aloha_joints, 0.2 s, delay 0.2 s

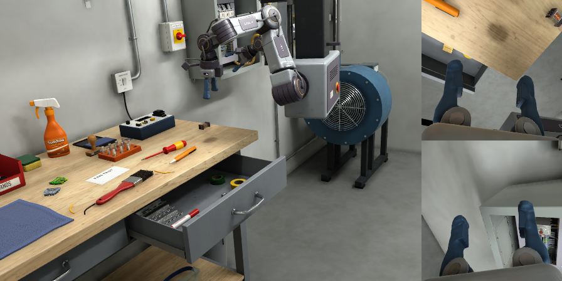R joints 148 54 65 129 70 21 76, 447 -234 358, 90 -2 -44, 44 -6 89, 66. L joints 163 -18 -65 112 -73 -58 -169, 289 331 350, 11 -9 -99, 10 -99 10, 72. Torso joints 405. Base. Camera -362 1609 666, 44 -84 -33, -90 -43 -9
[2.849, -0.313, -1.136, 1.946, -1.272, -1.015, -2.953, 1.00, 2.579, 0.934, 1.139, 2.249, 1.213, 0.369, 1.325, 0.92, 0.405, 0.000, 0.000, 0.000]

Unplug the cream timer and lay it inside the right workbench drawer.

[2.847, -0.315, -1.137, 1.948, -1.271, -1.013, -2.955, 1.00, 2.549, 1.318, 1.125, 2.245, 1.022, 0.701, 0.849, 0.92, 0.405, 0.000, 0.000, 0.000]
